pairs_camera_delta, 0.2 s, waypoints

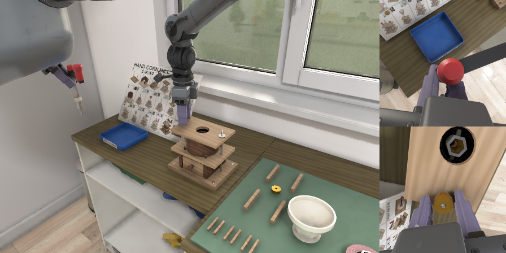R -17 -27 898, 3 88 48, -24 47 -85, 34. L -428 -158 975, 59 67 45, 12 48 -87, 15. Base. Camera 1366, -3 -87 -49

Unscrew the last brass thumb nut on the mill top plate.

R: position x=+0 y=+0 z=+0 rotation rx=+0.9 ry=+23.7 rz=+13.2 | L: position x=+0 y=-1 z=+0 rotation rx=+0.0 ry=+0.1 rz=-0.2 grip=-15 | base forward=+0 left=+0 turn_left=+0.0
